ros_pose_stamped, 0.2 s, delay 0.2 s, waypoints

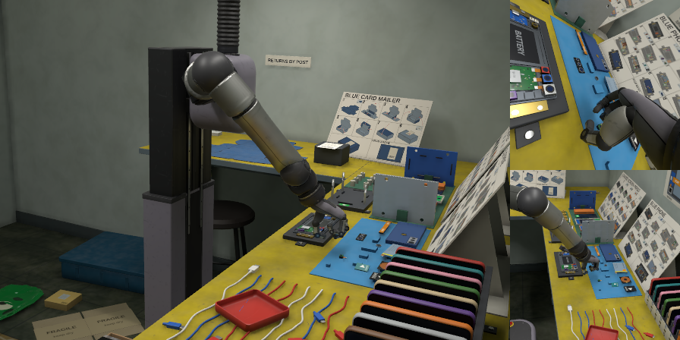R 459 -213 32, 0 0 -100, 85 52 0, 8, tips 15 25 90, 15 54 91, 6 36 62, -8 33 56. Base. Camera 831 -1435 515, -42 88 -24, 90 44 4
pose: {position: {x: 0.4590, y: -0.2127, z: 0.0322}, orientation: {x: -0.489, y: -0.872, z: -0.001, w: 0.002}}
gripper: {position: 0.0080}
thumb: {thumb_x: 0.0146, thumb_y: 0.0247, thumb_z: 0.0904}
index: {index_x: 0.0146, index_y: 0.0544, index_z: 0.0914}
middle: {middle_x: 0.0056, middle_y: 0.0361, middle_z: 0.0620}
ring: {ring_x: -0.0080, ring_y: 0.0333, ring_z: 0.0557}
base: {forward: 0.0000, left: 0.0000, turn_left: 0.000}

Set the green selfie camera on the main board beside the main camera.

pose: {position: {x: 0.5000, y: -0.2398, z: 0.0218}, orientation: {x: -0.673, y: -0.740, z: -0.001, w: 0.001}}
gripper: {position: 0.0084}
thumb: {thumb_x: 0.0148, thumb_y: 0.0246, thumb_z: 0.0903}
index: {index_x: 0.0146, index_y: 0.0558, index_z: 0.0916}
middle: {middle_x: 0.0056, middle_y: 0.0362, middle_z: 0.0618}
ring: {ring_x: -0.0081, ring_y: 0.0334, ring_z: 0.0553}
base: {forward: 0.0002, left: 0.0000, turn_left: 0.000}
